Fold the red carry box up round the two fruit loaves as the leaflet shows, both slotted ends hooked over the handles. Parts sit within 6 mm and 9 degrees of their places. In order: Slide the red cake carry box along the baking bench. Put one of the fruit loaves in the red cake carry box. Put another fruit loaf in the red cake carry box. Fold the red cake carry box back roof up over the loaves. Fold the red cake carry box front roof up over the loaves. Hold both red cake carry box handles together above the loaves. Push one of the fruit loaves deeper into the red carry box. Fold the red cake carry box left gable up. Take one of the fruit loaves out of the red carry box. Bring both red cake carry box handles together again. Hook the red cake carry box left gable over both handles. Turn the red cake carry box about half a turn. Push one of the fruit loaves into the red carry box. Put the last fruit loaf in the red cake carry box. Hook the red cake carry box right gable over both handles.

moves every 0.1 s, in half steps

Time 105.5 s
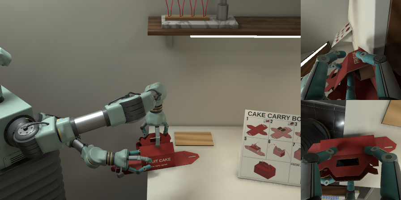C529 R506750608501600497592498462076t500454647i540523646m461522647e481673545 L497763584600507498493594466030t500523646i520488646m479489647e385748629

hold
hold
hold
hold
Rm502499499
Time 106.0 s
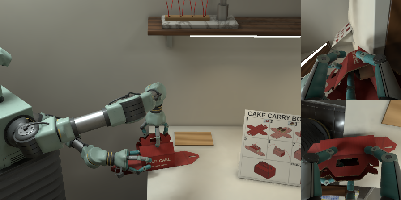C529 R506750608501600497592498462076t500454647i540523646m461522647e481673545 L497763584600507498493594466030t500523646i520488646m480489647e385748629

hold
hold
hold
hold
Ri498500501
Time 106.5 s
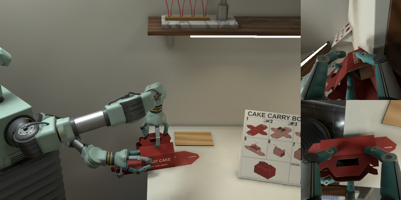C529 R506750608501600497592498462076t500454647i540523646m460523646e481673545 L497763584600507498493594466029t500523646i520488646m480489647e385748629

hold
Rm502499500
Ri499500500
hold
Rm503499501
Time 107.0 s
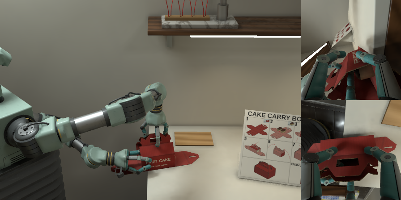C529 R506750608501600497592498462076t500454647i539523647m460523646e481673545 L497763584600507498493594466029t500523646i520488646m481489647e385748629

hold
Ri499500499 Lt500500501
Lm503500499
hold
hold
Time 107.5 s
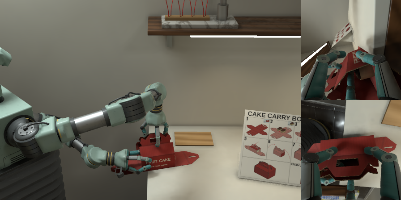C529 R506750608501600497592498462075t500454647i539523646m461523647e481673545 L497763584600507498493594466029t500523647i520488646m481489647e385748629

Lt500500499
Rm502499499
hold
Lm502499499
Rm502500500
